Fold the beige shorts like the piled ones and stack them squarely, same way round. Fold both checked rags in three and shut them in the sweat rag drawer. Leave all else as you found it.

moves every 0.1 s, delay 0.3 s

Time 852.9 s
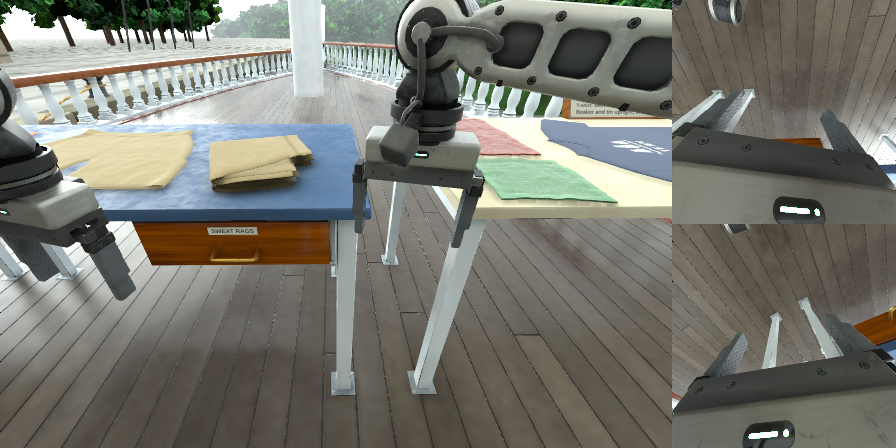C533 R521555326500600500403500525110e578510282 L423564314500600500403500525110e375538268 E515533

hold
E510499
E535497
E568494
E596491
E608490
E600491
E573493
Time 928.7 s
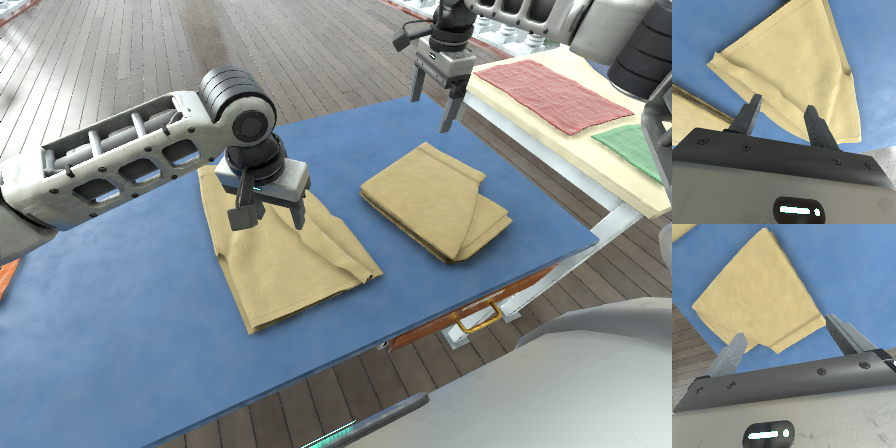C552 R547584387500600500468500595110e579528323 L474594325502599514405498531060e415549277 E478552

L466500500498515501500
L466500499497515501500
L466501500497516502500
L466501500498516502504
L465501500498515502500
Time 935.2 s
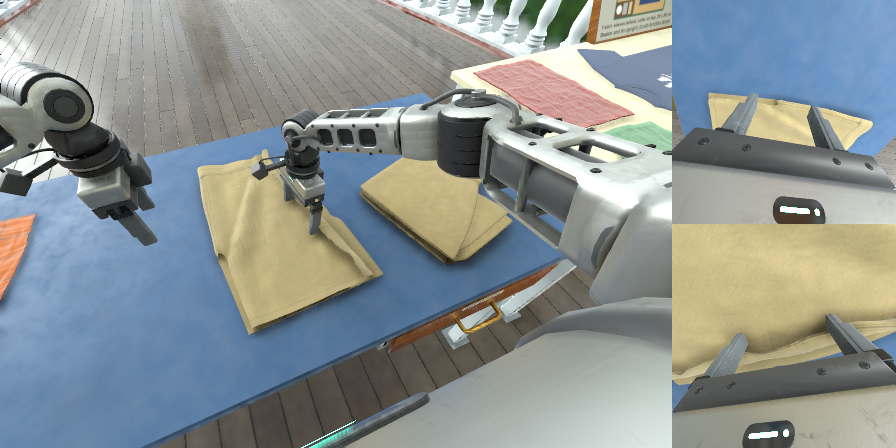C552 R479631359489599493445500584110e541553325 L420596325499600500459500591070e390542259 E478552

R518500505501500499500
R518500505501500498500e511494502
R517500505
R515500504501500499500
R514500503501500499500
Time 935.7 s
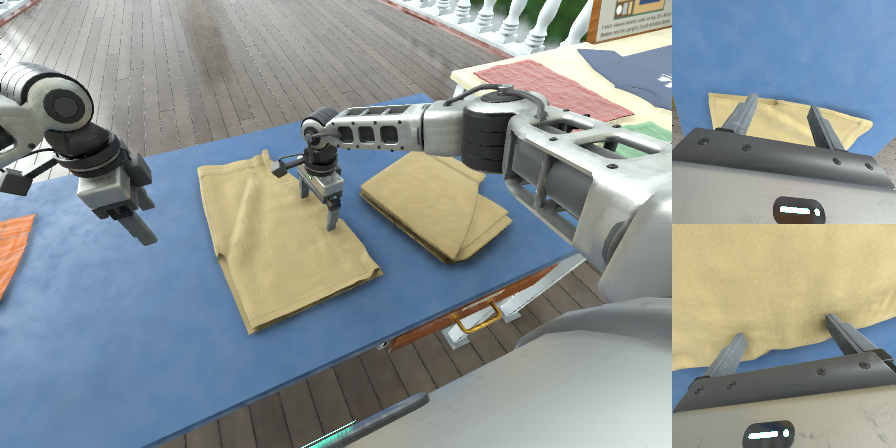C552 R488631361491599495445500584110e548552325 L420596325499600500459500591070e390542259 E478552

R512500503501500498500
R511500503
R509497502501501498500
R508492501501502498500
R507486501501502497500
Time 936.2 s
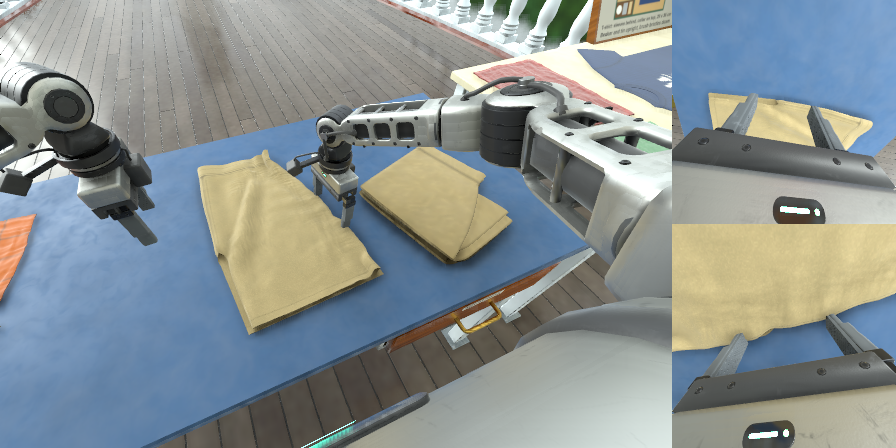C552 R496631363494600496445500584110e554550326 L420596325499600500459500591070e390542260 E478552

R507481501502502497500
R505478500502502498500
R504478501501502498500
R502486500
R501495500500501499500
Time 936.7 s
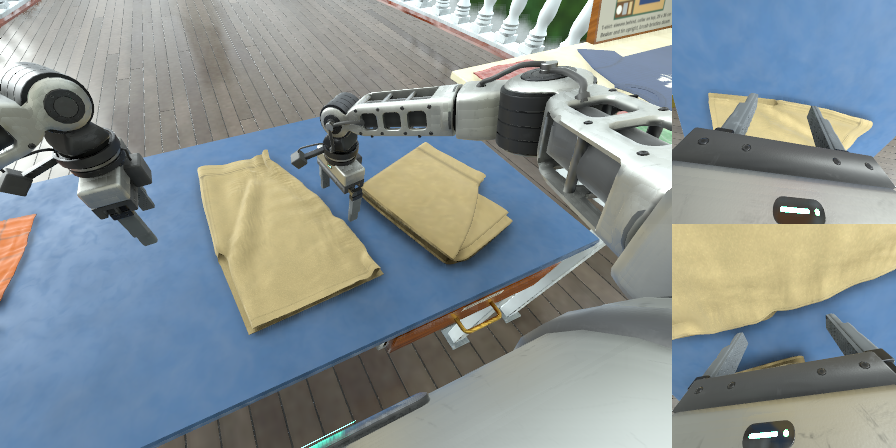C552 R501624364498600499448500585110e558546327 L420596325499600500459500591070e390542259 E478552

R500500500
hold
R499501500500500500494 L502502501
R494501498500501500500 L510510507
R489501496500502500488 L519519513
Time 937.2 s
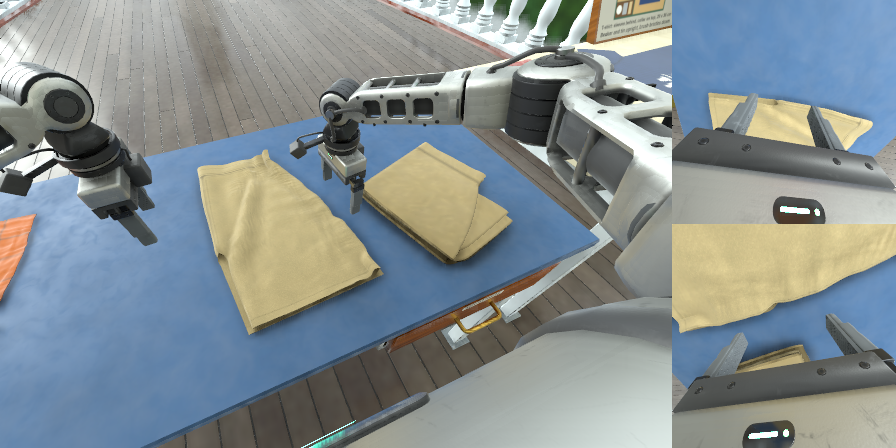C552 R501619364500600500450500586110e560543327 L420596325499600500459500591070e390542259 E478552

R487501496500502500500 L522523515
R487501496500503500494 L521522513500500500503
R488502496500503500500 L519521512
R489502496500502500494 L517521511
R491503497500502500500 L515521510
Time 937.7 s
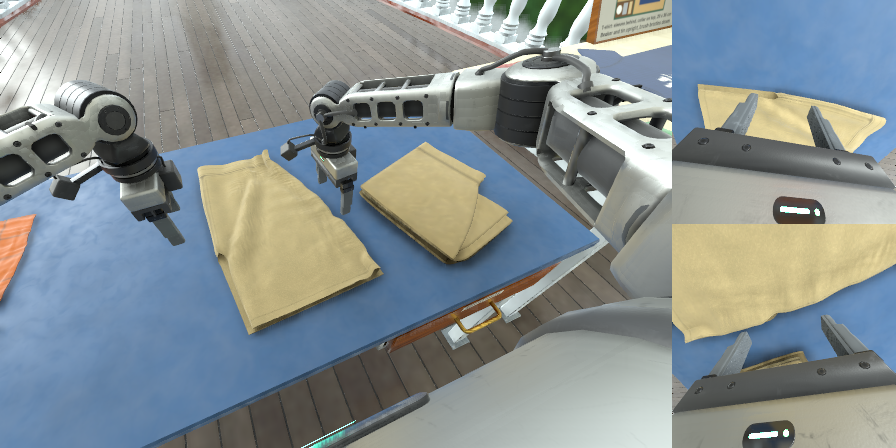C552 R497620363500600500452500588092e557543327 L428604330499600499459500591071e396546265 E478552

R493504498500503500494 L513520509
R494504498500503500500 L510519507
R495504498500502500500 L507519506
R495506499500501500500 L505519505
R496510500500501500496 L505519503
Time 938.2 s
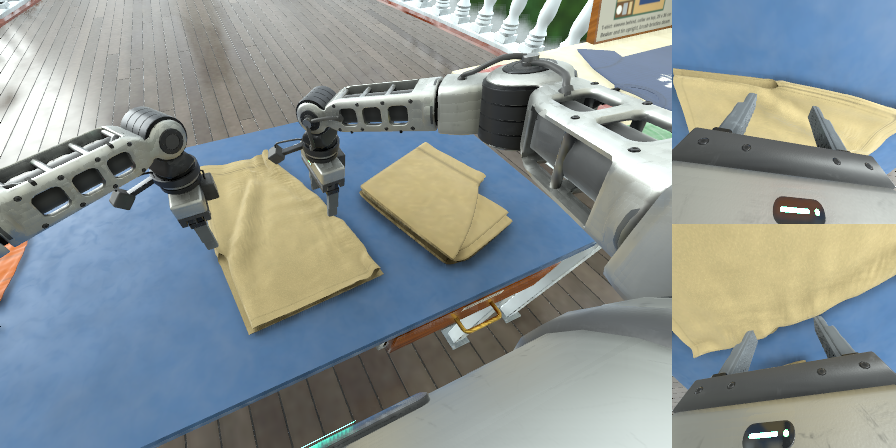C552 R492621361500600500457500590080e552545327 L437616335499600499459500591073e405551271 E478552

R497513500 L503519503
R498515499 L502519502
R498515499 L501516501
R499512500 L502512501
R500510500 L501510501
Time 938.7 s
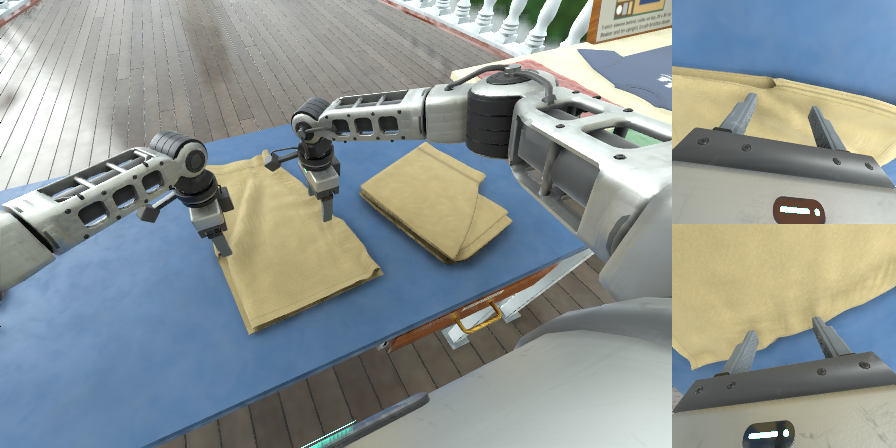C552 R489626360500600500459500591076e549547327 L439626338499600500459500591073e412556273 E478552

R500508500500500500497 L500508500
R499506500 L500506500
R499505500 L500505500
R500504500 L500504500
R500503500 L500504500
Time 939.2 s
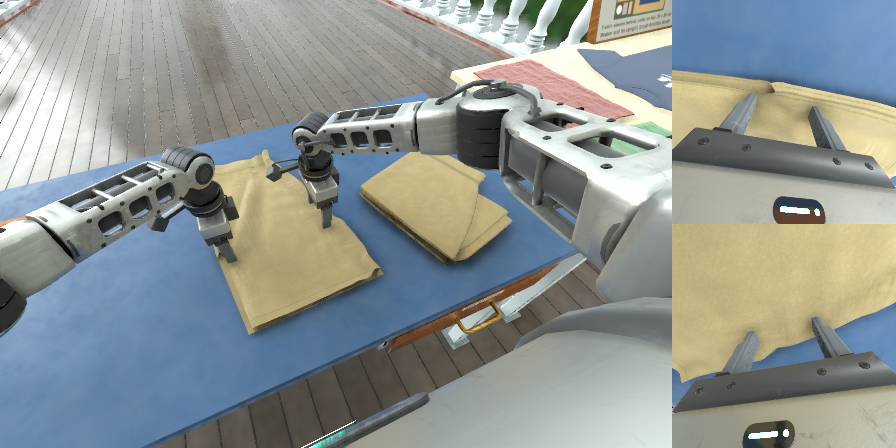C552 R489632360500600500459500591073e546551326 L440632338499600500459500591073e415559273 E478552

R500503500
hold
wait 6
R500503500500500500490 L500503500500500499490
hold
L499504499499500500500
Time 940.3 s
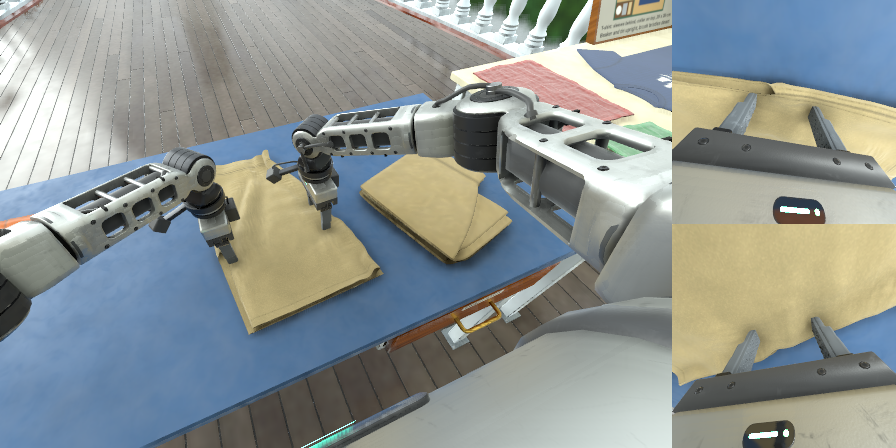C552 R489633361500600500459500591073e546551326 L440633338499600500459500591073e415560273 E478552

hold
hold
R501503500500500500490 L499503499499500500490
hold
hold
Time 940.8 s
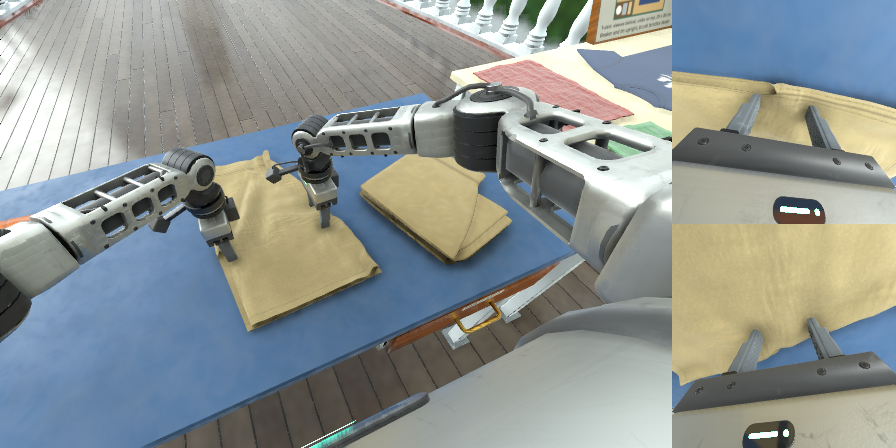C552 R489633361500600500459500591063e546551326 L440633339500600500459500591063e415560273 E478552

R501503500500500500490 L500504499500500500490
hold
hold
R501503500500500500490 L499504499499500500490
hold
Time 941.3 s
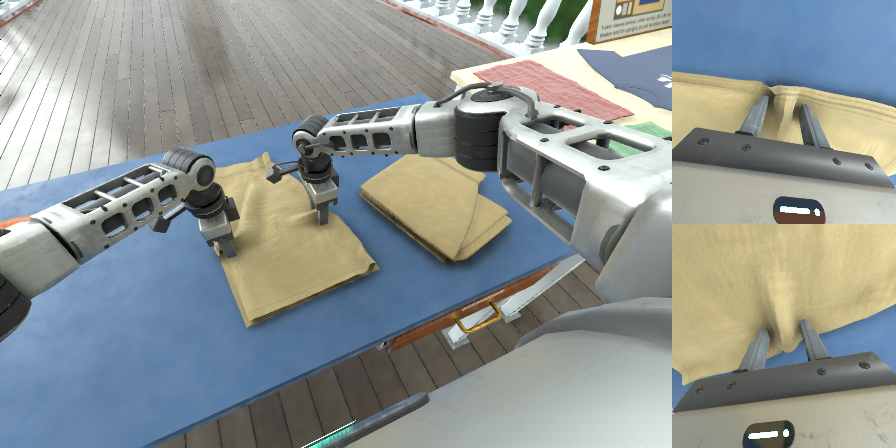C552 R489633361500600500458500591044e546551326 L440633339500600501459499591044e415560273 E478552

hold
R501503500499500499490 L499504499499499500490
hold
R501503501500500500497 L499504498499500500497
hold
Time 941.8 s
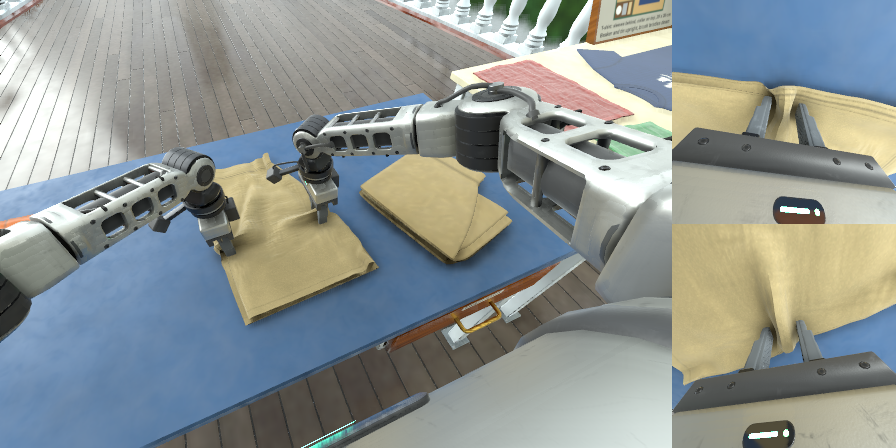C552 R489633360499600500458499591025e546551326 L440633339500600500459500591025e415560273 E478552

R501503500
R501503500500500499490 L499504499499500500490
R501503500500500499490 L499504499499500500490
R501503500500500500493 L500504499500499500493
R501503500500500500493 L500504498500499500493
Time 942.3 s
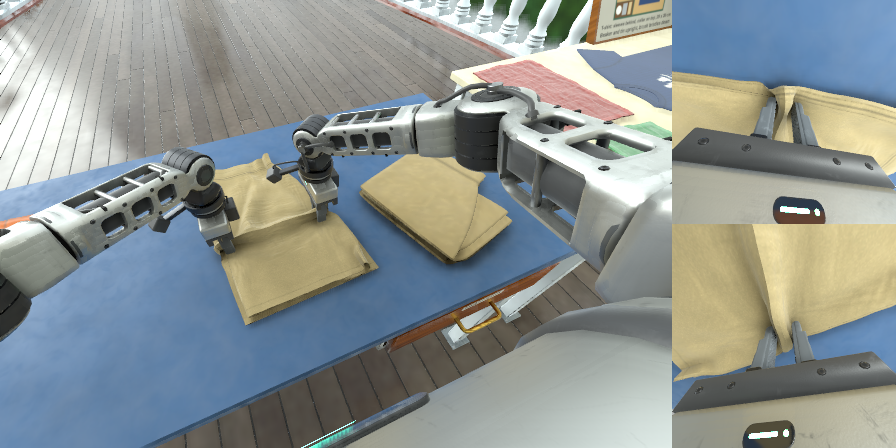C552 R489633361499600500458500591014e546551326 L440633339500600500459500591014e415560273 E478552

R501503500499500500494 L499504498499500500495
R501503500499500499494 L499504499
R501503500500500499494
hold
hold
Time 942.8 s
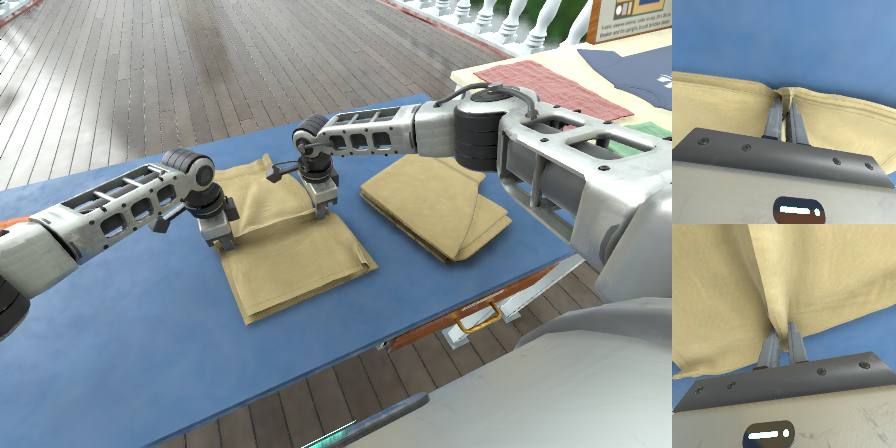C552 R488633361499600500458500591012e546551326 L440633339500600500459500591007e415560273 E478552

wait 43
R502495500 L499496499e496495500
R502487500 L499487499e493491501
R501482500 L500482499
R500480500 L500480499
R500480500 L500480500
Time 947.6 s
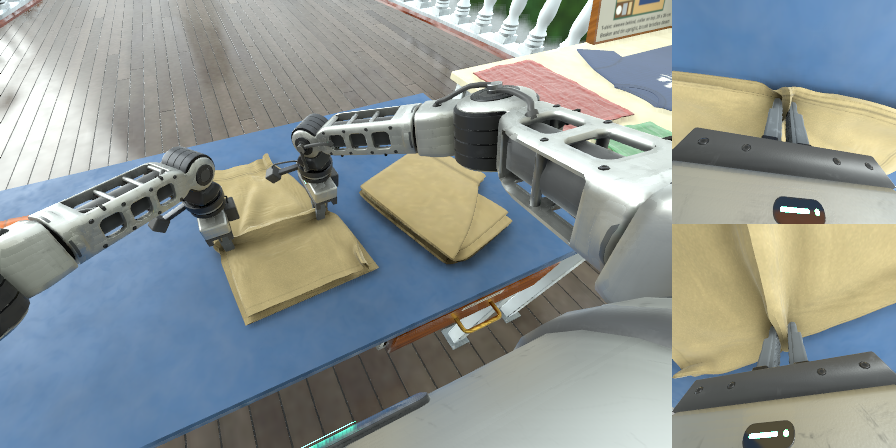C552 R489632360500600500458500591011e546551326 L440632338500600500459500591007e415559273 E478552

R500481500 L500480501
R500481500 L500481500
R500481500 L500481500
R500481500 L500481500
R500481500 L500481500
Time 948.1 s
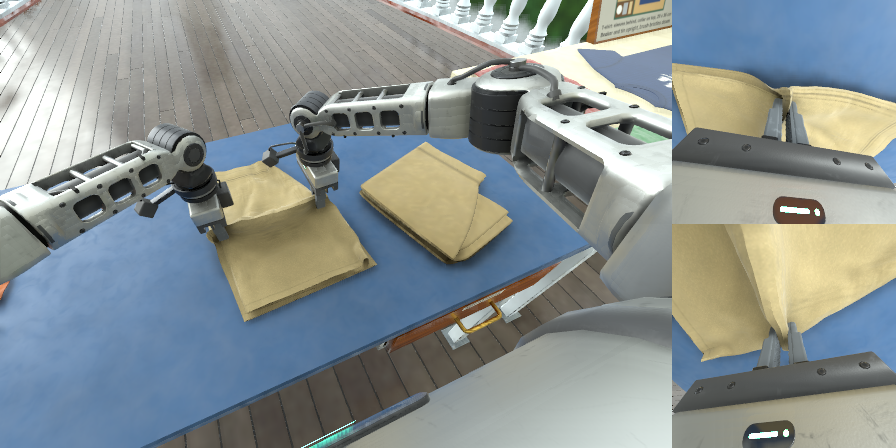C552 R489622360500600500458500591011e550545327 L440622338500600500459500591007e411554273 E478552

R500481500 L500481500
R500481500 L500482500
R500481500 L500481500
R500483500 L500482500
R500489500 L500489500
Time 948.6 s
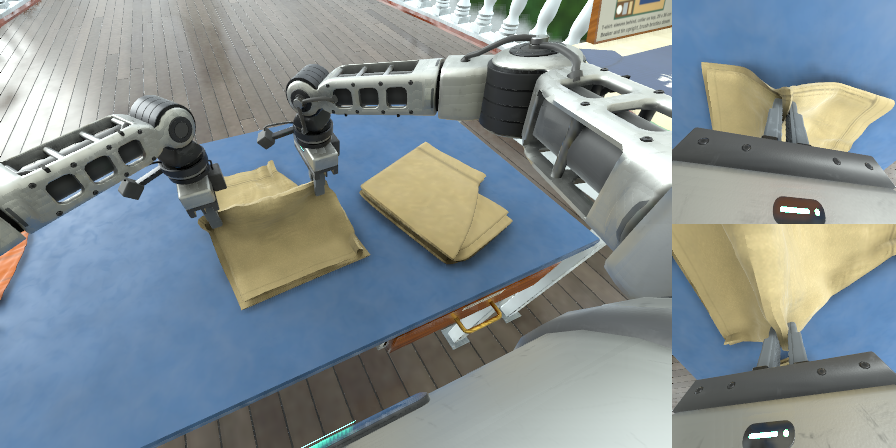C552 R489611360500600500458500591011e552540328 L440611338500600500459500591007e409550273 E478552

hold
hold
hold
hold
hold
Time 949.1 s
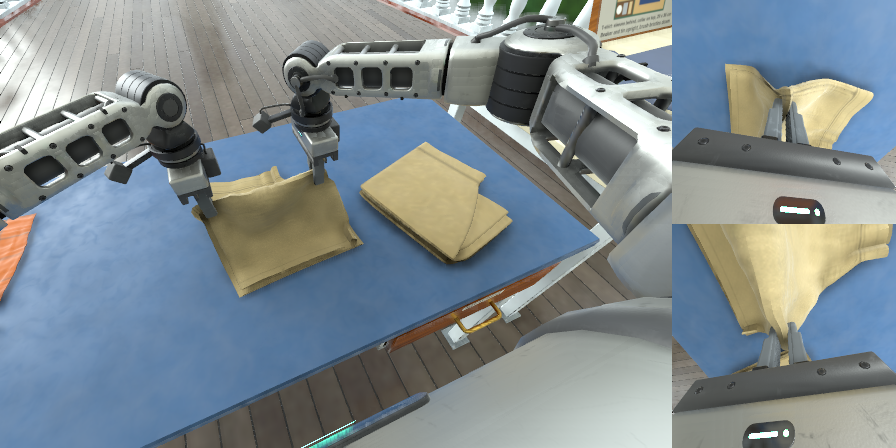C552 R489604360500600500458500591011e553537329 L440604338500600500459500591007e408547274 E478552

R500489500 L500489499
R500478500 L500478499e497487502
R500473500 L500473500e497484502
R500474499 L500474500
R500474500 L500474500
R501474500 L500474500
R501474500 L500474500
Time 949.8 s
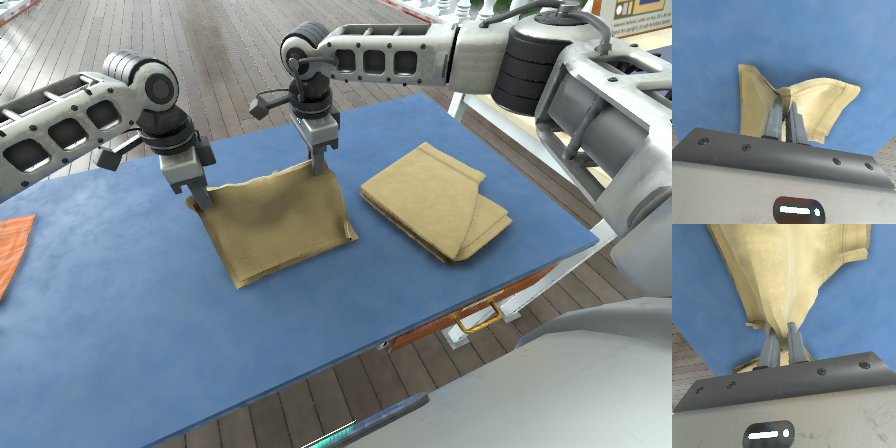C552 R489597360500600500458500591011e553534329 L440597338500600500459500591007e407543274 E478552

R500474500 L501474500
R500474500 L501474500
R500474500 L500475500
R500475500e499485499 L500474500
R500474500500501500500 L500474499
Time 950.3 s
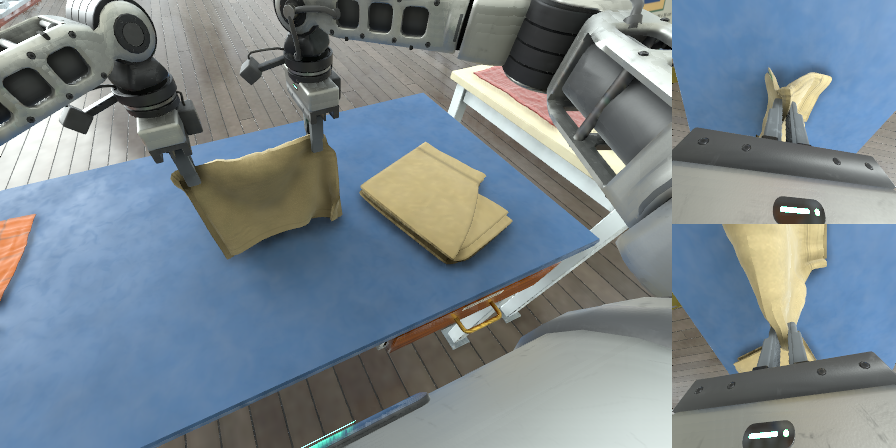C552 R489582360500600500458500591011e554527329 L440582338500600500459500591007e406536275 E478552

R500474500 L500474499
R500474500e498494499 L500475500e502484501
R500474500e498488498 L500474500e502479500
R500475500 L500474500e502477499
R500474500 L500474500e503480499
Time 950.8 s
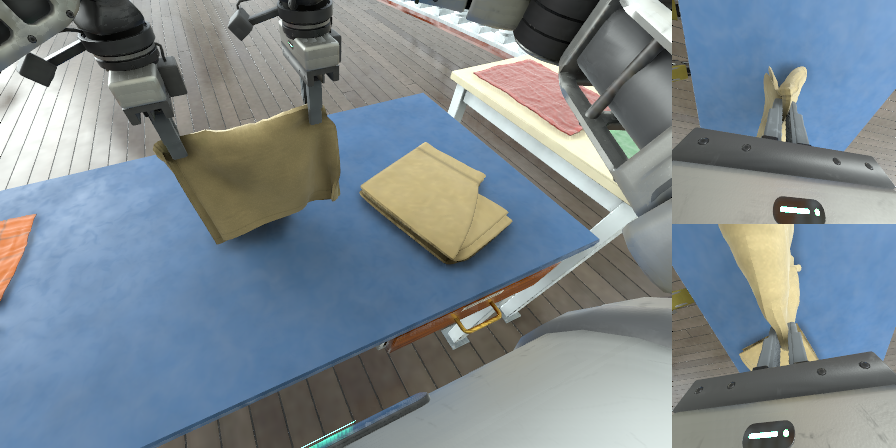C552 R489568360500600500459500591011e554520328 L440568338500600500459500591007e407530276 E478552

R500476500 L500476500e504482500
R501485501 L500485500e503488500
hold
R500500500 L500500500
hold
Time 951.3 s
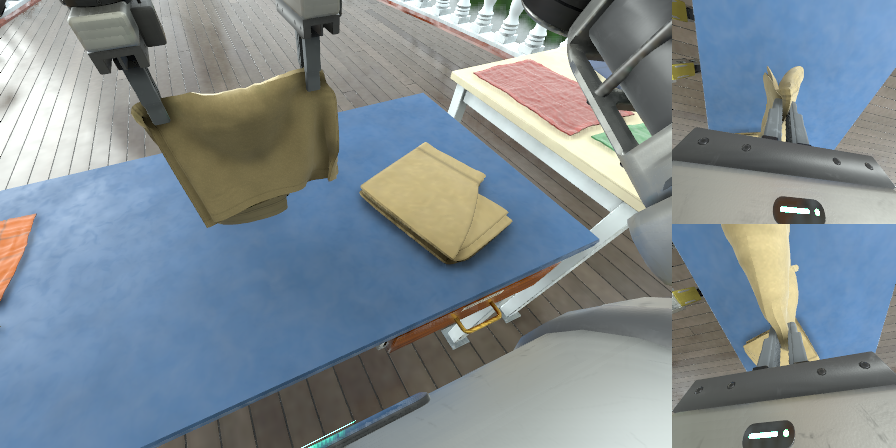C552 R489554360500600500459500591011e552513327 L440554338500600500459500591007e409518276 E478552

hold
hold
hold
hold
hold
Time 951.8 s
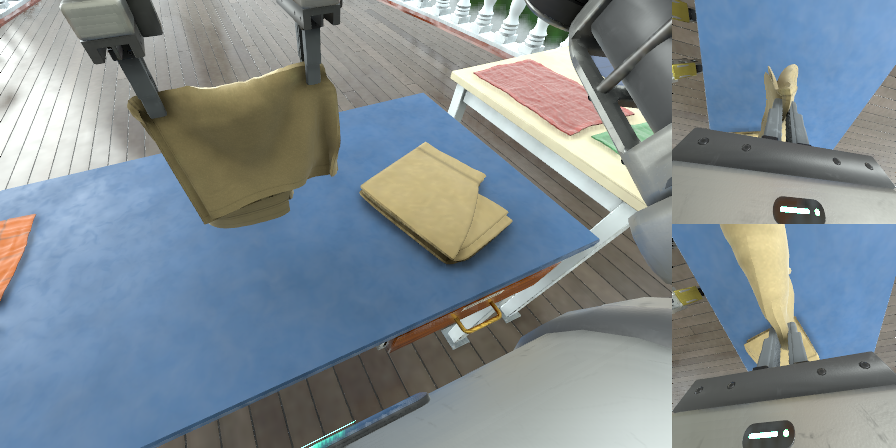C552 R489553360500600500459500591011e552513327 L440553338500600500459500591007e409517276 E478552

hold
hold
hold
hold
hold
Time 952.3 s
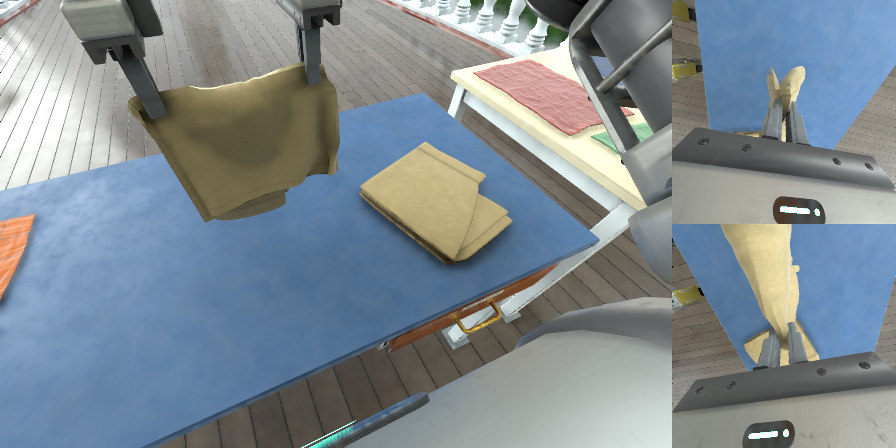C552 R489553360500600500459500591011e552513327 L440553338500600500459500591007e409517276 E478552

hold
hold
hold
hold
hold
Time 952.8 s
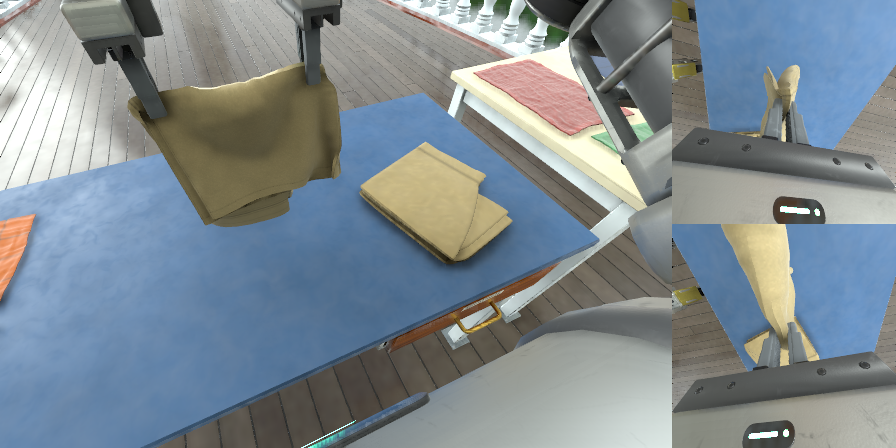C552 R489553360500600500459500591011e552513327 L440553338500600500459500591007e409517276 E478552

hold
hold
hold
B500500499
B500500493
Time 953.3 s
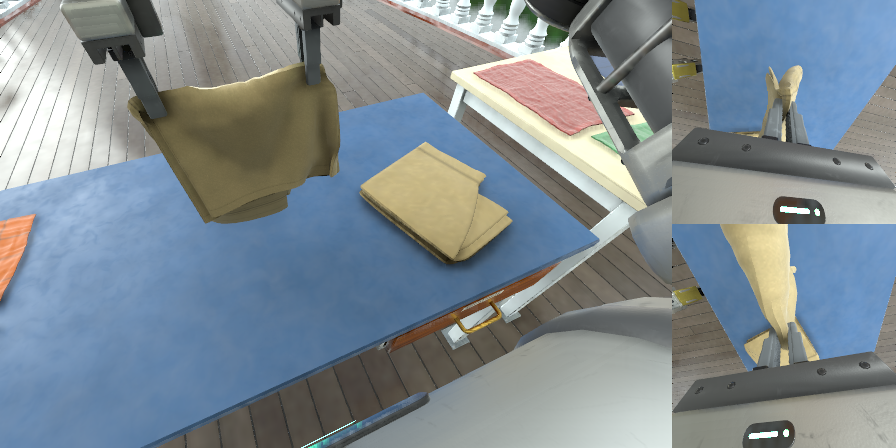C552 R489553360500600500459500591011e552513327 L440553338500600500459500591007e409517276 E478552

B500500484
B499500474
R501499500 L502499500 B499500464
B499500454
R501499500 B499500446
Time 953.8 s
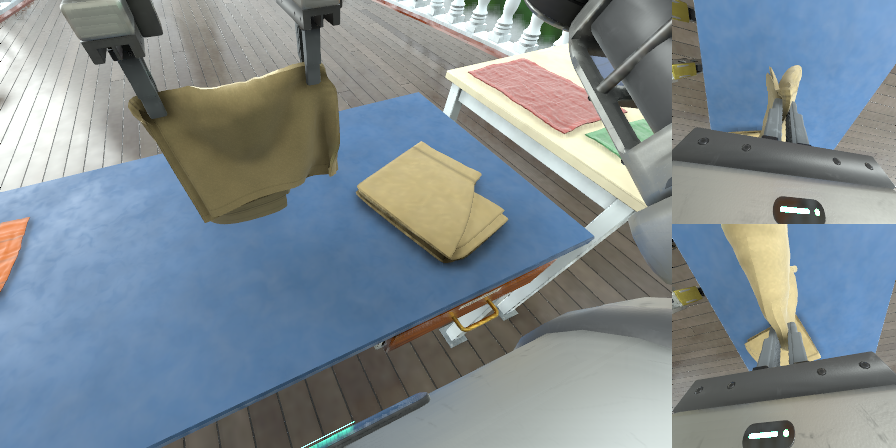C552 R489553360500600500459500591011e552513327 L440553338500600500459500591007e409517276 E478552

B499500440
R501500500 B498500434
R501500500 L501500500 B498500429
B498500425
L501500500500501500500 B498500422
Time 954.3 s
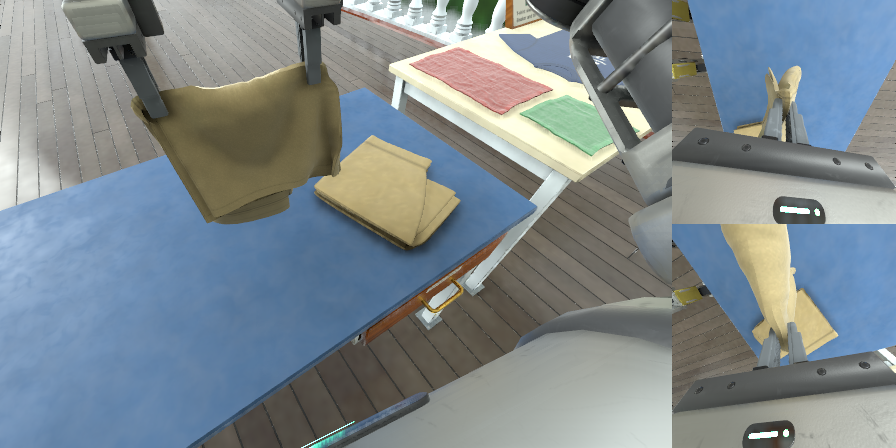C552 R489553360500600500459500591011e552513327 L440553338500600499458501591007e409517276 E478552

B498500421
R501499499 B499501422
B499501424
L499499500 B498500427
B498500431
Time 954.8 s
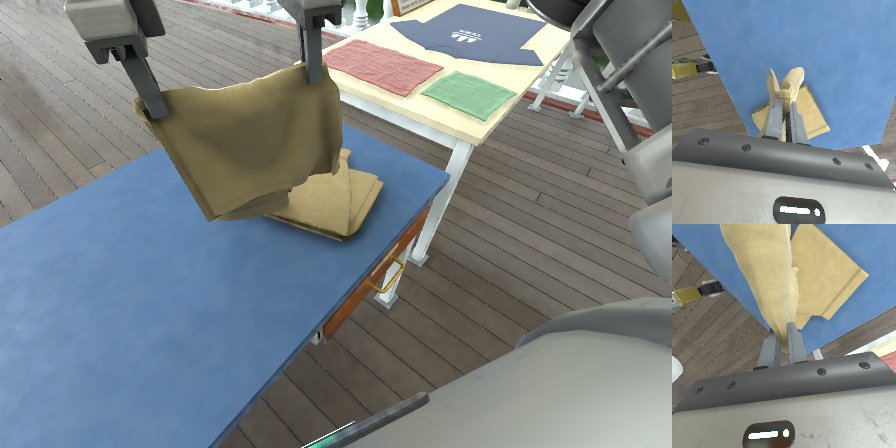C552 R490553361500600500459500591011e552513327 L441553338500600499459501591007e409517276 E478552

B499500436
R499499500 B499500443
B499500451
L499500499 B499500459
R499499499 B499500468
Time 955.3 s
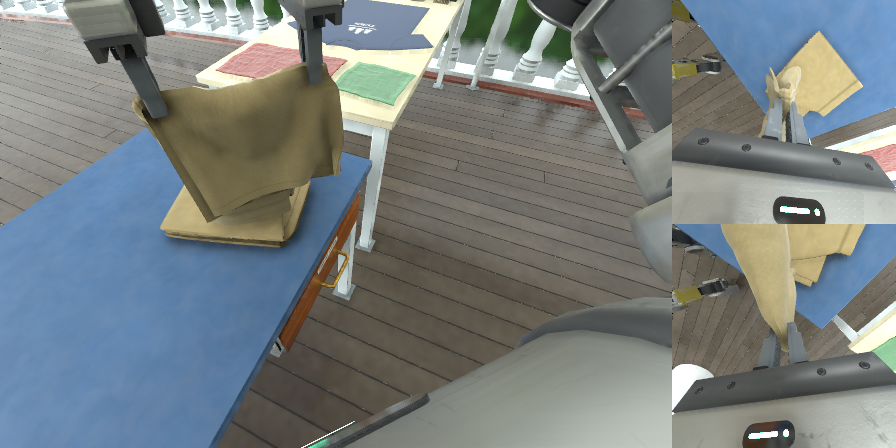C552 R490553360500600500459500591011e552513327 L440553338500600499459501591007e409517276 E478552

B499500478
L499499499 B500500488
R498500500 L498499499
hold
hold
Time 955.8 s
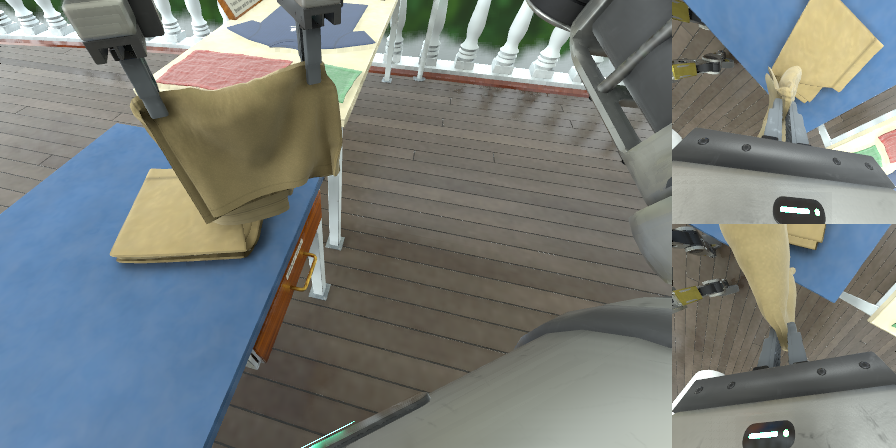C552 R489553360500600500459500591011e552513327 L440553338500600499459501591007e409517276 E478552

hold
hold
hold
hold
E502499
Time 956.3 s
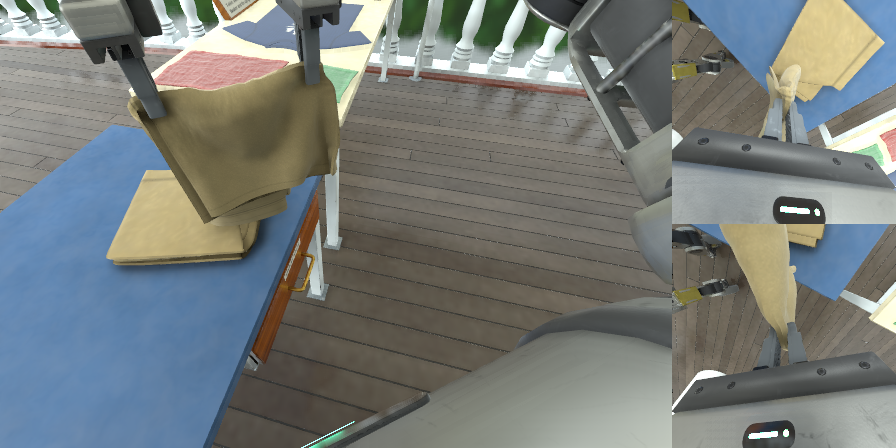C552 R489553360500600500459500591011e551513327 L440553338500600500459501591007e409517276 E478552

E516491
E540477
E561464
E565462
E547473
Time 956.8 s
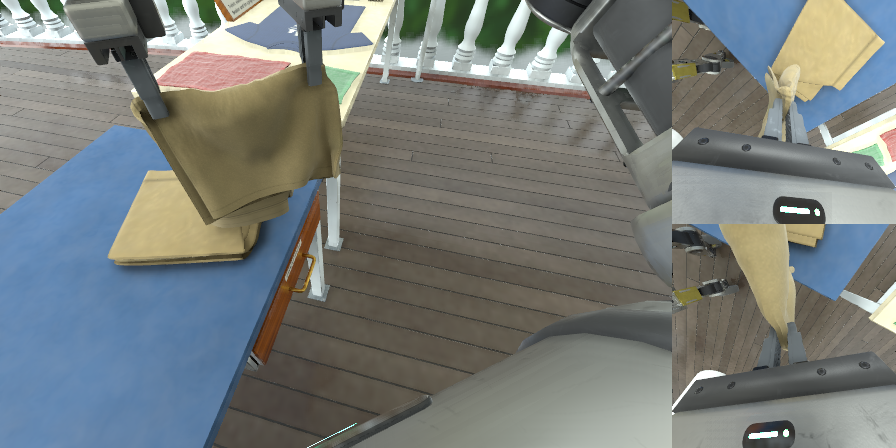C551 R491553360500600500461500592011e553513326 L442553339500600499460501592007e410518277 E479551

hold
hold
hold
hold
hold
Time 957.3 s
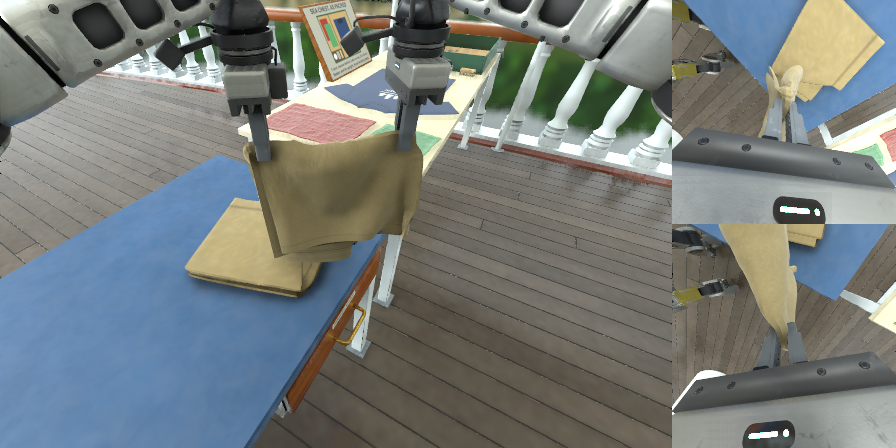C542 R526556356500600500487500599011e577516306 L473556348500600499486501599007e425521298 E494542

hold
hold
hold
hold
hold
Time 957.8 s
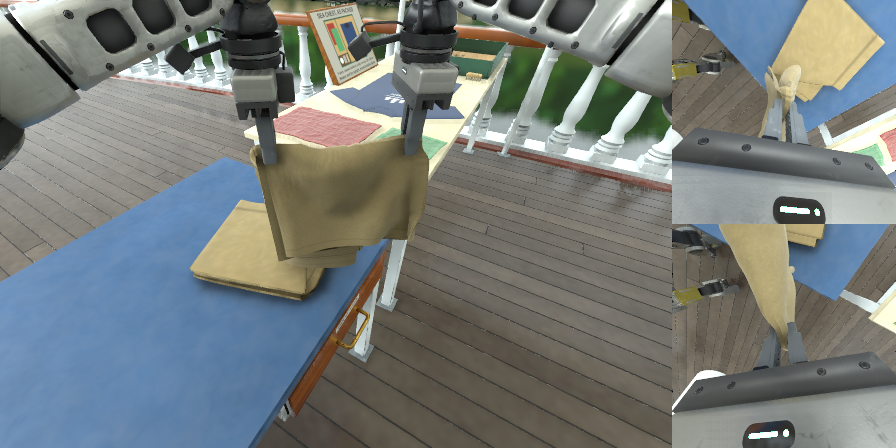C542 R527557356500600500488500599011e577516306 L474557349500600499487501599007e426521299 E495542

hold
hold
hold
hold
R494499507505501500500 L494499510505502500500
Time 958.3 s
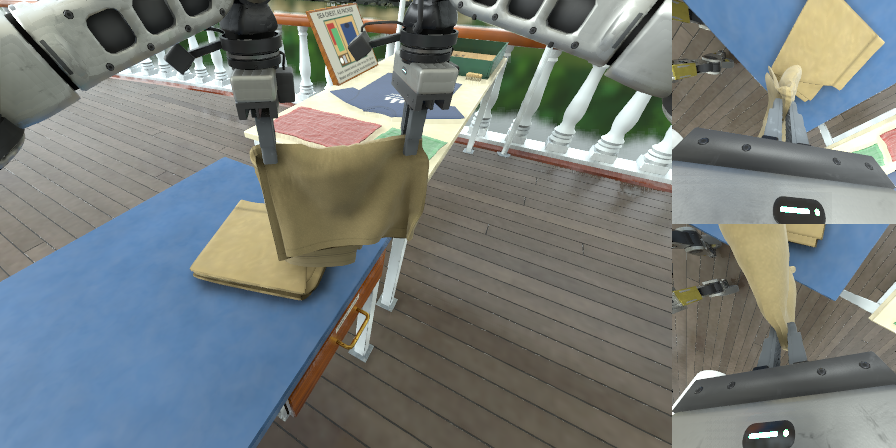C542 R527557356500600500488500599011e577516306 L474557349500600499487501599007e426521299 E495542

R489498514509502500500 L489498520509503500500
R487497517511503500500 L487497523511503501500
R488498517511503501500 L487498523511503501500
R488498516511503501500 L488498522511503500500
R488498516511503500500 L488498522511503500500
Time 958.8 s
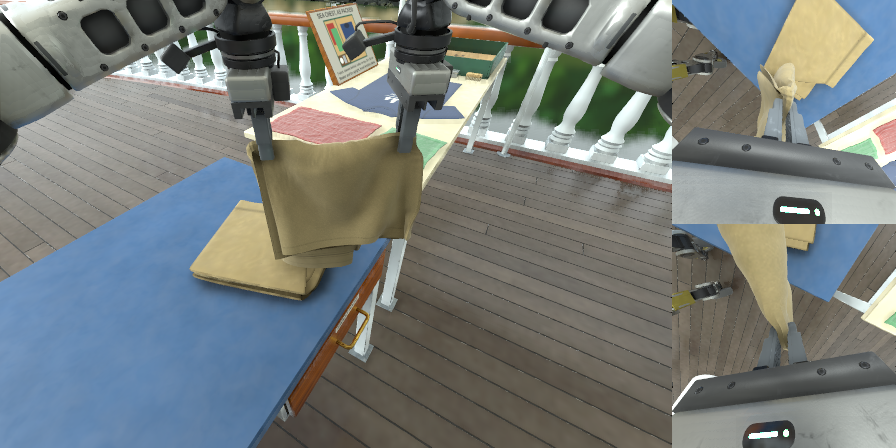C542 R525556359500600507489493599011e576516306 L472556353500600506490494599007e425521298 E495542

R488497516511502500500 L488498521511503501500
R488498515511502501500 L488498521511503501500
R488498515511503501500 L489498520511503500500
R489498515511503500500 L489498520512503500500
R489498514511503500500 L489498520512503500500
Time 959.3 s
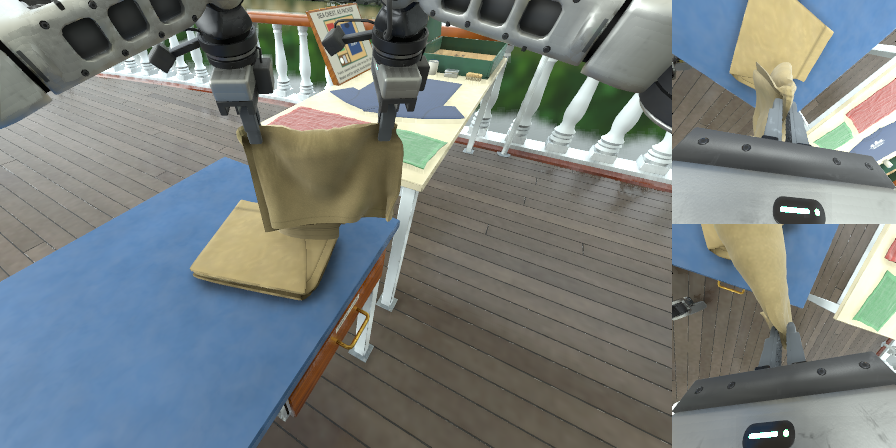C542 R518555368500596527495473596008e572515307 L465555365500596526495474596007e421521297 E495542

R489498513511503501500 L489498519511503501500e490501496
R489499514511503501500 L490498519511503501500
R490499514511502500500 L490498519511503500500
R490499513511502500500 L489500518511503500500
R490499512511503500500 L490499517511503500500
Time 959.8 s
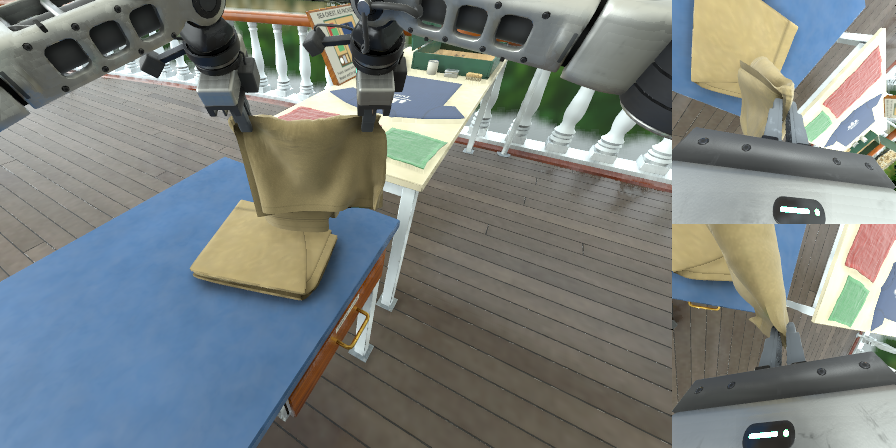C542 R512554376501589546500454589008e569515308 L459555376501589546500454589007e415523295 E495542

R490499512509503500500 L491499516510503500500
R490499512508502499500 L491499517508502499500
R491499512507502499500 L490499517507502499500
R491500512506502499500 L491499516507502499500
R491499512506502499500 L491499516507502499500
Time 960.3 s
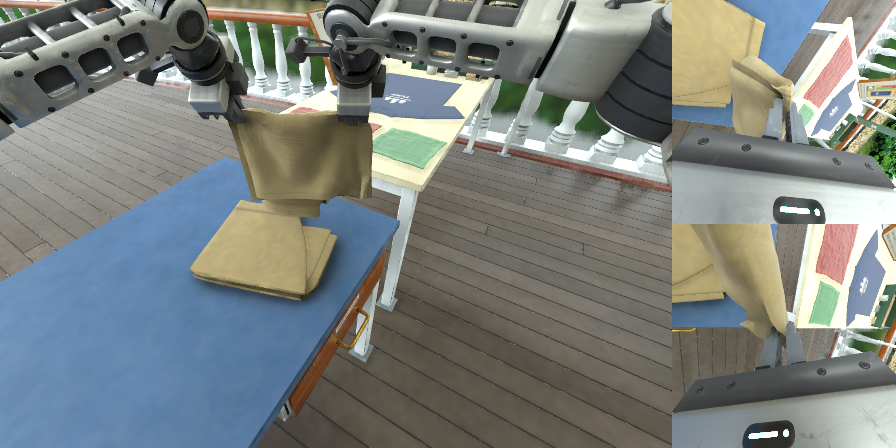C542 R506554383504578562505438578008e564516309 L453554386504578562505438578007e411526294 E495542

R491499511507502500500 L491499516507502499500
R492500511507502499500 L491499515507502500500
R491500511506502499500 L491499515507502500500
R491499511506502499500 L492499515507502499500
R492499510507502499500 L492499515506502499500
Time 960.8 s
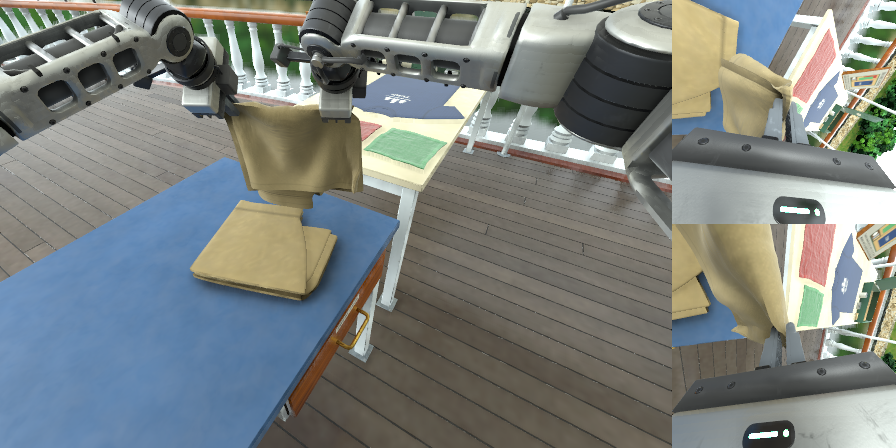C542 R501554390508570571507428569008e556517310 L448554396508570571507428570006e410529294 E495542

R492499510507502499500 L492499514506502499500
R492499510507502499500 L492499514507502499500
R492500509506502499500 L492499513507502499500
R492500509506502500500 L492499513507502499500
R493499509507502499500 L493499513507502499500
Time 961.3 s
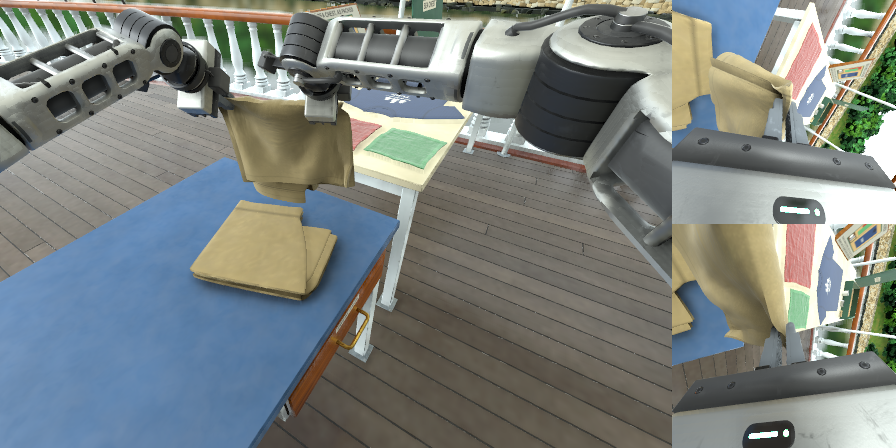C542 R496554396512561579508420560008e548519310 L443554404512561578508421561006e411532294 E495542

R493499509507502499500 L493499513507502499500
R493500509507502499500 L493499512507502499500
R493499508506502499500 L493500511507502500500
L496499507
hold
